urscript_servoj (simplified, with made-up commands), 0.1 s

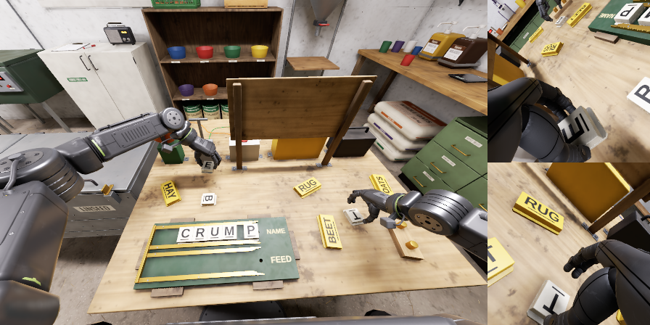R joints 106 108 -124 132 56 -46 29, 369 -379 55, 0 0 -100, 99 11 0, 56, tips 13 5 104, 20 74 105, 5 74 105, -8 34 55, -18 33 50. L joints 83 37 -90 77 118 -66 -66, 552 115 90, 1 1 -100, 13 99 1, 38, tips 13 -12 105, 20 -63 105, 5 -63 105, -8 -34 51, -18 -33 45. Torso joints 688. Base. Camera 133 -3 538, 69 -2 -72, -3 -100 0
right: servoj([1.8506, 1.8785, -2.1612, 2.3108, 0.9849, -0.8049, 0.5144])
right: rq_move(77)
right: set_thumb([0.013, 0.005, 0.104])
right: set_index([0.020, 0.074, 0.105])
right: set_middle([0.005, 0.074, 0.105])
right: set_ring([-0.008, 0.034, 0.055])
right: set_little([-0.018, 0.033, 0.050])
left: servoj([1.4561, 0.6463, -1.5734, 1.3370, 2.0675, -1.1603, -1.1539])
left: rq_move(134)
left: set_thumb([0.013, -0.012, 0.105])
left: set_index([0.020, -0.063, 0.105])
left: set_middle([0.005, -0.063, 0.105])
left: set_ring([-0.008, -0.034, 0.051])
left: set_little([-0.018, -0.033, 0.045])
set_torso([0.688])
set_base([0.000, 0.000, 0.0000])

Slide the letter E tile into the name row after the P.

right: servoj([1.8515, 1.8794, -2.1558, 2.3120, 0.9905, -0.8097, 0.5112])
right: rq_move(78)
right: set_ring([-0.009, 0.034, 0.055])
left: servoj([1.5112, 0.6741, -1.6529, 1.6600, 1.9734, -0.9728, -0.8313])
left: rq_move(182)
left: set_thumb([0.015, -0.043, 0.096])
left: set_index([0.019, -0.048, 0.102])
left: set_middle([0.004, -0.048, 0.100])
left: set_ring([-0.008, -0.034, 0.049])
left: set_little([-0.018, -0.033, 0.044])
set_torso([0.686])
set_base([0.000, 0.000, -0.0002])
